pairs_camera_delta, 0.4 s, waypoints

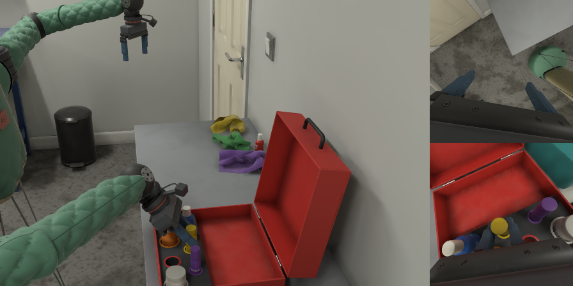R -56 240 1225, 64 70 32, -4 44 -90, 26. L -317 -355 1936, -1 90 44, -50 38 -78, 110. Base. Camera 831, 1 -90 -45

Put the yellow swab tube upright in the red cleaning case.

R: position x=+0 y=+3 z=+1 rotation rx=+0.2 ry=+0.0 rz=+0.0 grip=-4 | L: position x=+0 y=+0 z=+0 | base forward=+0 left=+0 turn_left=+0.0
